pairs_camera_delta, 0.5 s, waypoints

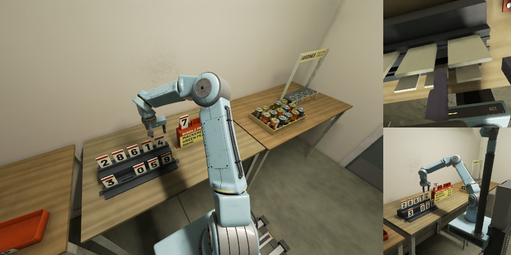R -200 37 764, 3 78 62, 89 -31 35, 56. Base. Camera 1520, 0 -75 -66

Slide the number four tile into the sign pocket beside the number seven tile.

position x=+1 y=+21 z=+13 rotation rx=-0.9 ry=-0.5 rz=-0.4 | base forward=+0 left=+0 turn_left=+0.0
